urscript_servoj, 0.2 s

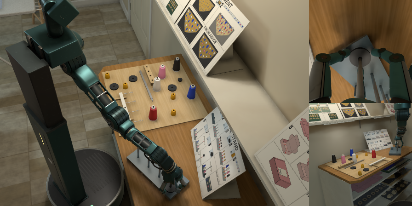R joints 85 55 36 20 -55 147, 159 -622 43, -1 -1 -100, -52 86 0, 60, tips 0 -38 152, 34 20 152, -32 19 151. Torso joints 640. Base. Camera -432 -1073 1440, 48 48 -74, 74 -68 4
servoj([1.4919, 0.9566, 0.6230, 0.3496, -0.9609, 2.5653])
rq_move(152)
set_thumb([0.000, -0.038, 0.152])
set_index([0.034, 0.020, 0.152])
set_middle([-0.032, 0.019, 0.151])
set_torso([0.640])
set_base([0.000, 0.000, 0.0000])

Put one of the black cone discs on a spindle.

servoj([1.4920, 0.9487, 0.6777, 0.3394, -1.0046, 2.5839])
rq_move(149)
set_index([0.035, 0.021, 0.152])
set_middle([-0.033, 0.019, 0.152])
set_base([0.000, 0.000, -0.0003])
